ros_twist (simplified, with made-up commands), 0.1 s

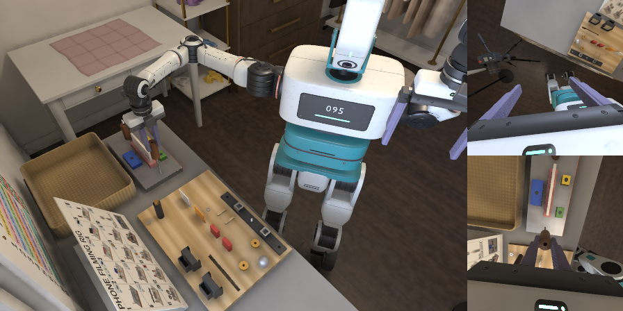R 230 -587 191, 0 0 -100, -85 53 0, 29. L 325 183 536, 0 0 -100, 0 -100 0, 128. Base. Camera 915 -40 1052, -63 -22 -75, -32 95 -1

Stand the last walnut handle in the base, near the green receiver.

right_twist: {linear: {x: 0.002, y: -0.001, z: -0.021}, angular: {x: 0.00, y: 0.00, z: 0.00}}
right_gripper: {position: 0.027}
left_twist: {linear: {x: 0.000, y: 0.000, z: 0.000}, angular: {x: 0.00, y: 0.00, z: 0.00}}
left_gripper: {position: 0.128}
cmd_vel: {linear: {x: 0.000, y: 0.000}, angular: {z: 0.00}}
